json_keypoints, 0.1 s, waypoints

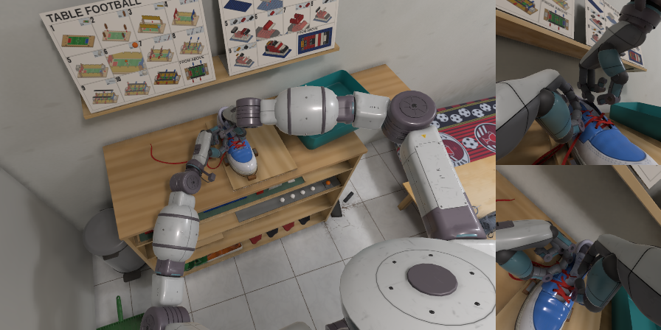R 881 33 900, -1 -13 -99, 100 9 -2, 1, tips 24 42 133, 27 74 135, 9 54 93. L 893 76 873, 31 -82 -49, -80 6 -60, 0, tips 25 -50 133, 29 -65 136, 9 -56 78. Base. Camera 176 271 1826, 51 -20 -84, -37 -93 0
{"right": {"points": [882.1, 48.4, 1019.2, 870.6, 31.6, 900.5, 891.7, 33.5, 900.0], "thumb": [23.7, 42.2, 133.3], "index": [26.7, 73.5, 135.1], "middle": [8.5, 54.2, 92.9]}, "left": {"points": [856.3, 173.5, 931.6, 885.0, 76.2, 866.7, 901.0, 75.0, 878.6], "thumb": [24.9, -49.9, 133.4], "index": [29.2, -64.8, 135.8], "middle": [8.8, -56.2, 78.4]}, "base": [0.0, 0.0, 0.000]}

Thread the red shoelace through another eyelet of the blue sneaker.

{"right": {"points": [884.3, 49.1, 1009.3, 873.8, 32.4, 890.5, 895.0, 34.4, 890.2], "thumb": [23.6, 42.0, 133.4], "index": [26.3, 73.7, 135.2], "middle": [8.1, 54.3, 92.8]}, "left": {"points": [857.1, 172.2, 932.6, 885.0, 75.1, 867.2, 901.1, 73.8, 879.0], "thumb": [25.1, -57.3, 130.2], "index": [29.7, -57.5, 131.5], "middle": [8.8, -56.2, 78.3]}, "base": [-0.1, -0.2, 0.000]}
